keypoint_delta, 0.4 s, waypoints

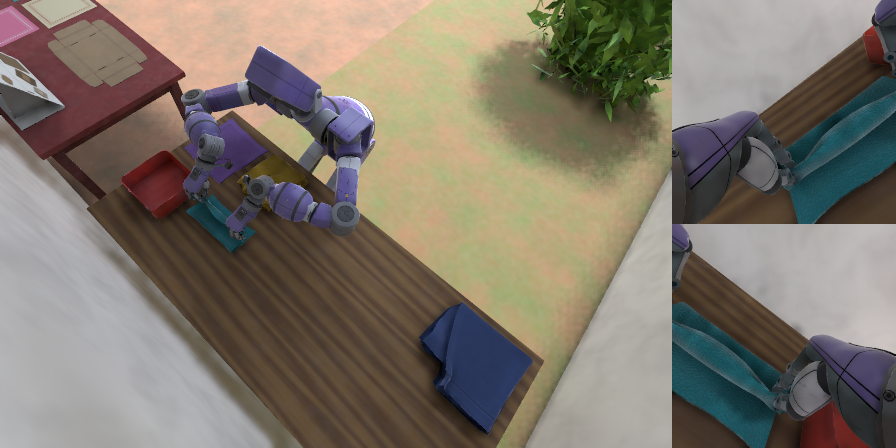R -444 1144 660, -8 99 -11, -61 -13 -78, 0, tips 15 36 124, 22 49 125, 2 47 124, -13 47 122. L -287 1144 527, -8 99 -9, 70 12 71, 0, tips 15 -36 124, 22 -50 126, 3 -50 125, -12 -47 122. Base. Camera 1196, 5 89 44, 100 -6 0

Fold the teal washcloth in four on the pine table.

R514527517497500496497499496t505533484i497479490m502491495r500500500 L514527517497500497497499497t504466483i496522489m501510494r500501500
